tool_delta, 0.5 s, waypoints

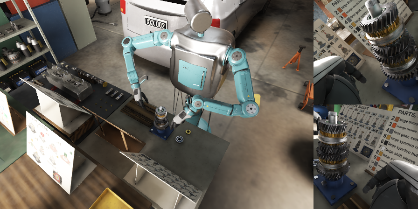R -117 973 891, 49 86 -12, -25 0 -97, 28, tips 15 17 125, 15 76 126, 6 43 74. L 91 973 707, -8 99 11, 84 0 55, 51, tips 15 -1 125, 15 -91 125, 6 -44 74. Base. Camera 1105, -3 74 68, 100 4 0

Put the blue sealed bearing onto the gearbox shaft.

R500500500500500500501t500500500i500500500m500500500 L475526562499484502501t500500500i500499500m500500500 B500500500
